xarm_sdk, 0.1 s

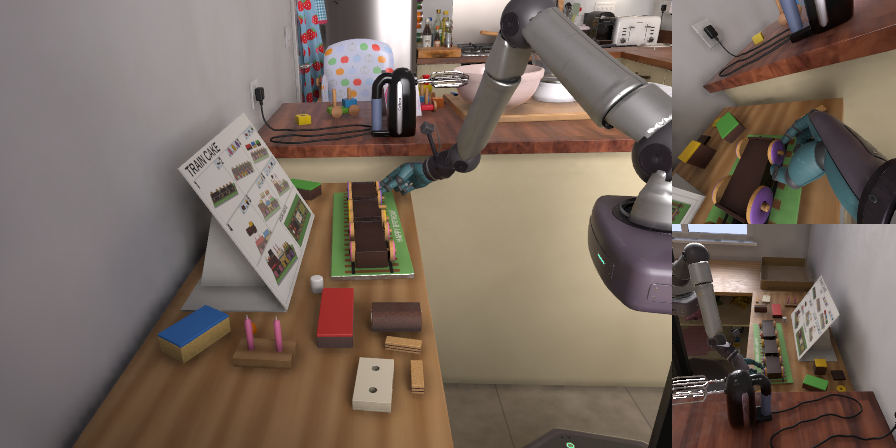R 588 -390 36, 81 31 -49, 28 -95 -14, 22, tips 14 20 124, 15 72 126, 6 43 68, -10 41 61, -21 40 55. Base. Camera 355 858 494, 26 -88 -40, -96 -26 -4
arm.set_servo_cartesian([587.8, -389.5, 36.5, -164.3, -59.1, 2.6])
arm.set_gripper_position(199)
arm.move_thumb(14.5, 20.1, 124.2)
arm.move_index(15.0, 71.8, 125.9)
arm.move_middle(6.2, 43.3, 68.5)
arm.move_ring(-10.3, 40.8, 60.8)
arm.move_little(-21.4, 40.3, 54.9)
base.move(0.0, 0.0, 0.0)

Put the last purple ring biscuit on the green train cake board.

arm.set_servo_cartesian([575.7, -392.5, 41.9, -164.3, -59.1, 2.6])
arm.set_gripper_position(290)
arm.move_thumb(14.5, 13.6, 124.2)
arm.move_index(15.0, 79.4, 125.9)
arm.move_middle(6.2, 43.3, 70.5)
arm.move_ring(-10.3, 40.8, 62.3)
arm.move_little(-21.4, 40.3, 56.4)
